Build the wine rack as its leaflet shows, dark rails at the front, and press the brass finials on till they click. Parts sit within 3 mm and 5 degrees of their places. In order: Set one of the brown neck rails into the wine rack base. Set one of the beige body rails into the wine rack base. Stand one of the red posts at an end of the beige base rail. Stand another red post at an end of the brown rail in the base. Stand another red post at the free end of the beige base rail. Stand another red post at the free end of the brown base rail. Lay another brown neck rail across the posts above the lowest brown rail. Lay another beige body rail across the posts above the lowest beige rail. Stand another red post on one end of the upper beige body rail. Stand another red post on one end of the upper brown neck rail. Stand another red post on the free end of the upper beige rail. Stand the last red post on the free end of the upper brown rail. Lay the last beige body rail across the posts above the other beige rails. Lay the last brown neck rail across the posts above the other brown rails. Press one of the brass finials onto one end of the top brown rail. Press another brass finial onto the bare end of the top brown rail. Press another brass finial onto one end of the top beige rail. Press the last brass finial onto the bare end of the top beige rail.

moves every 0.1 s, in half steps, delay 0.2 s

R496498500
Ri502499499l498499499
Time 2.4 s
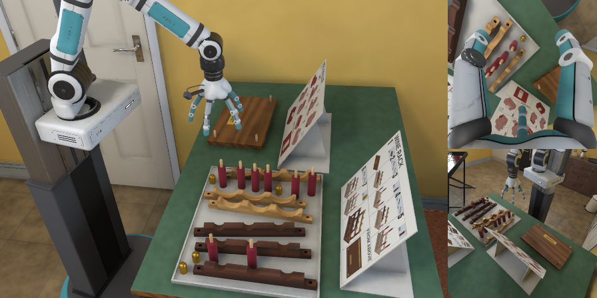C537 R484689550500600500538500592158t500410647i585472647m553573647r447573647l415472647e401567553

Ri510497495l490497495
R498498498i519494489l481494489
Ri518494489l482494489
Ri516495489l484495489
Ri512496491l488496491
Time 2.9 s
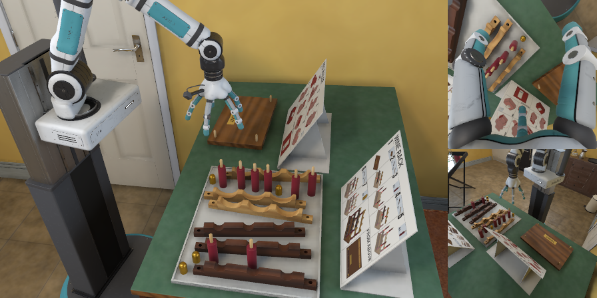C537 R484689550500600500538500592158t500410647i598468640m553573647r447573647l402468640e401567553

hold
hold
R496500496
R500502482500508500500t500504500m498497500r502497500
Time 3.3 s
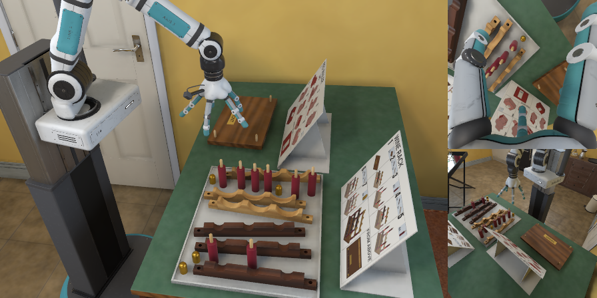C537 R484689550500600500538500592158t500410647i612463630m553573647r447573647l388463630e401567553

R506506462500516500500t500507500m496494500r504494500
R513512441500528500500t500510500m494492500r506492500
R517516425498538500500t500510500m494492500r506492500
R517518419498546500500t500509500m494492500r506492500
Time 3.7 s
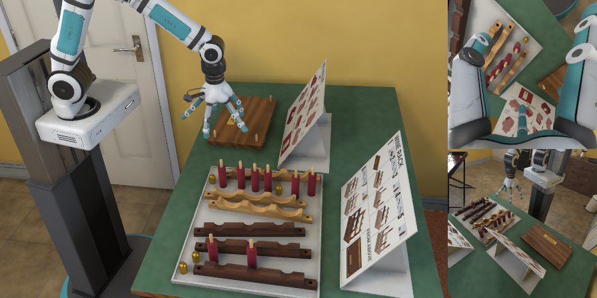C537 R486690545500600500546500589152t500416647i612464630m549568647r451568647l388464630e403568552

R517518419498552498500t500506500m494492500r506492500
R517518419498556498500t500505500m494491500r506491500
R517518419496558500500t500505500m494491500r506491500
R515520421496562500500t500507500m494491500r506491500
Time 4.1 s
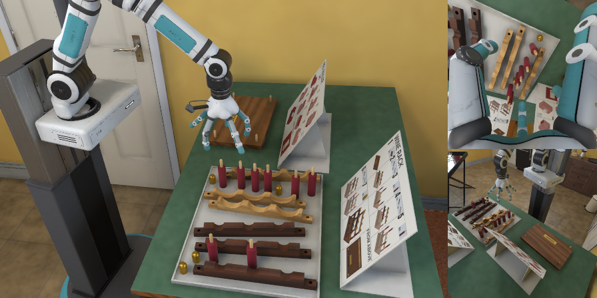C537 R490695528500600499574501567128t500427647i612464630m542558647r458558647l388463630e409571546

R515520421496566498500t500508500m493491500r507491500
R517520421496568498500t500508500m493491500r507491500
R517520423498568498500t500508500m493491500r507491500
R517520425498568498500t500508500m493491500r507491500
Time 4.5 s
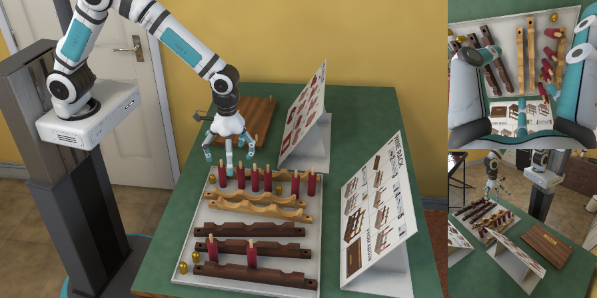C537 R494699511499600497597501525105t500435647i612464630m534547647r466547647l388463630e415576539

R515520425496568498500t500508500m493491500r507491500
R515520425496566498500t500508500m493490500r507490500
R514520427496566496500t500509500m493490500r507490500
R517520425496568496500t500510500m493490500r507490500
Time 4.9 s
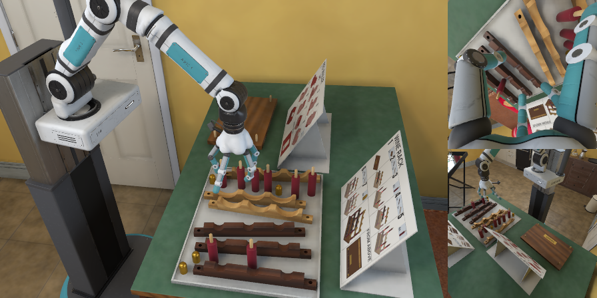C537 R498704494499600496597500474080t500445647i612464630m526536647r474536647l388463630e422582532

R517520425496568496500t500511499m493491499r507491499
R517520425496568498500t500511499m496495499r504495499
R517520423496568496500t500511500m498496500r503496500
R517520421496566496500t500511500m499498500r501498500
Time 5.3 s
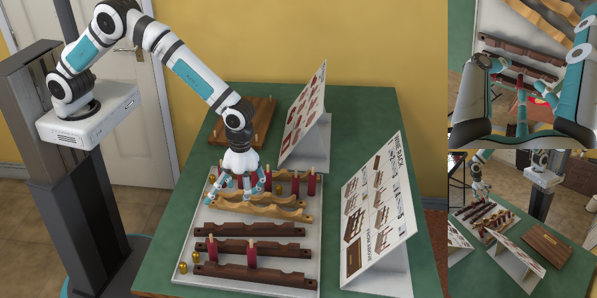C537 R502709478499600495572497431053t500458647i612463630m518525647r482525647l388463630e427590524

R517520421496564496500t500502499m498497499r502497499
R517520419496560496500t500512494i499501501m492489494r508489494l501501501
R517520421496556496500t500502500i501500499m499500500r499500500l499500499
R517526423496552496500m502503502r498503502
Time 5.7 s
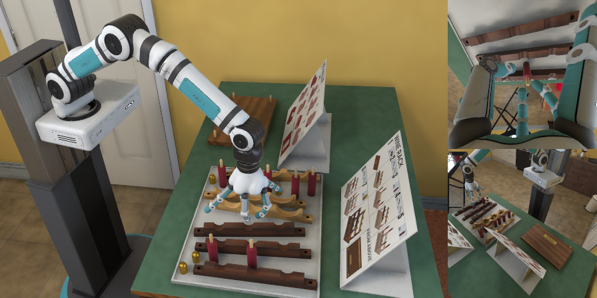C537 R507714461498600494530494405041t500468646i612464630m516521646r484521646l388464630e431601515

R516534427496546496500t500498503
R513546435496536496500t500505498i501499499m498497498r503497498l499499499
R511556443496528498500t500514494i498500501m492489494r508489494l502500501
R509566457498520498500t500500501i503499497m501501500r499501500l497499497
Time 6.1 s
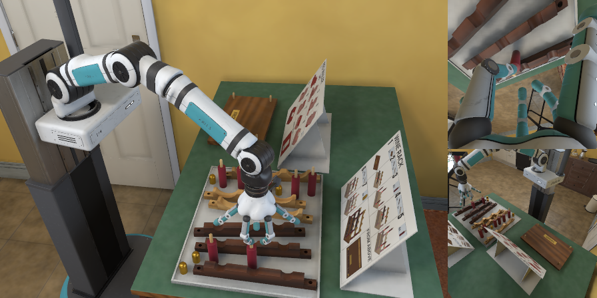C537 R510719447498600493497493400039t500471646i611464631m515522647r484522647l389464631e435616506

R507572471498514498500i503499497l497499497
R502562486
R498546496i501500499l499500499
R498522500
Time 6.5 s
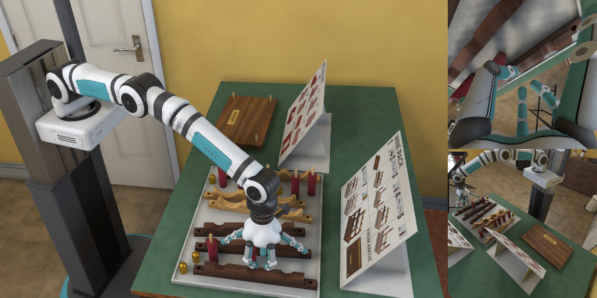C537 R513735436498600492480492402035t500474646i612463629m515520645r485520645l388463629e438636501

hold
hold
hold
hold
hold
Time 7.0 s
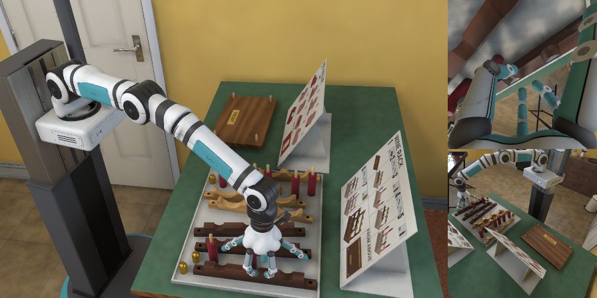C537 R513740436498600491480491402038t500473647i613463629m516522646r484522646l387463629e438641500

R496496502
hold
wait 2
R500512502
R500528500500502498500
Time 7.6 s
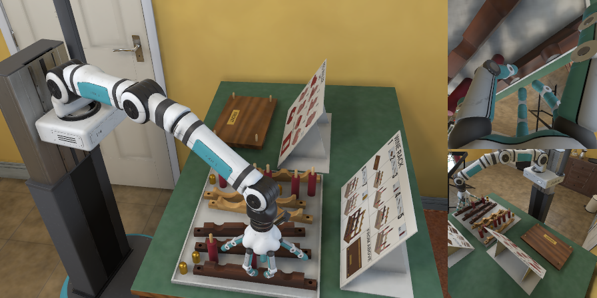C537 R513739436498600491480491402038t500473647i613463629m516522646r484522646l387463629e438641500

R500534500
R498524500
R496514502
hold
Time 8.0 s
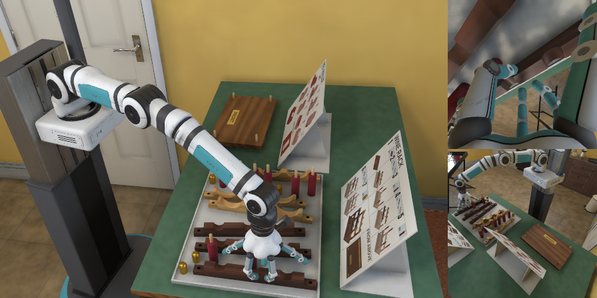C537 R513744436499600492479492403038t500473647i613463629m516522646r484522646l387463629e438646500

hold
hold
Rt500504500m499498501r501498501
Rt500507500m497495501r503495501
Rt500510500m495493500r505493500
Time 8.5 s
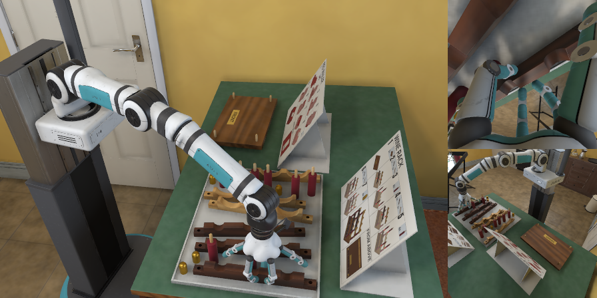C537 R513746436499600491479491403038t500473647i613463629m516522646r484522646l387463629e438647500

Rt500505500m495493500r505493500
Rt500499500
R498498502t500508495i499500501m496494496r504494496l501500501
Rt500522487i495502504m490486489r510486489l505502504
